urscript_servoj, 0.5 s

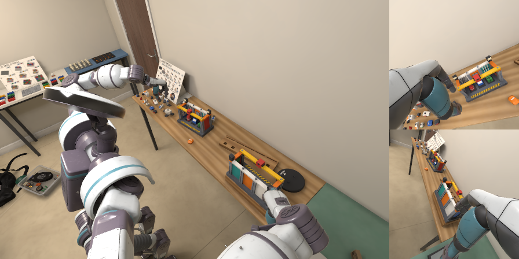R joints 71 122 -50 116 141 -56 -57, 430 -568 344, 0 0 -100, 71 70 0, 119, tips 21 -14 152, 30 130 154, 6 130 154. L joints 149 84 -107 137 69 -82 65, 557 364 337, 2 2 -100, -98 -21 -3, 18, tips 22 -31 153, 23 -85 155, 9 -55 93. Torso joints 447. Camera 105 -689 1065, 39 62 -68, 78 -61 -11
servoj([1.2409, 2.1276, -0.8690, 2.0176, 2.4539, -0.9769, -0.9880]) # right
rq_move(0) # right
set_thumb([0.021, -0.014, 0.152]) # right
set_index([0.030, 0.130, 0.154]) # right
set_middle([0.006, 0.130, 0.154]) # right
servoj([2.6060, 1.4702, -1.8696, 2.3883, 1.1979, -1.4329, 1.1297]) # left
rq_move(216) # left
set_thumb([0.022, -0.031, 0.153]) # left
set_index([0.023, -0.085, 0.155]) # left
set_middle([0.009, -0.055, 0.093]) # left
set_torso([0.447])

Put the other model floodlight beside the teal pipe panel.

servoj([1.2399, 2.1282, -0.8681, 2.0180, 2.4528, -0.9771, -0.9874]) # right
set_middle([0.006, 0.130, 0.155]) # right
servoj([2.6049, 1.5723, -1.8379, 2.4338, 1.2166, -1.4670, 1.0687]) # left
rq_move(215) # left
set_middle([0.009, -0.054, 0.092]) # left
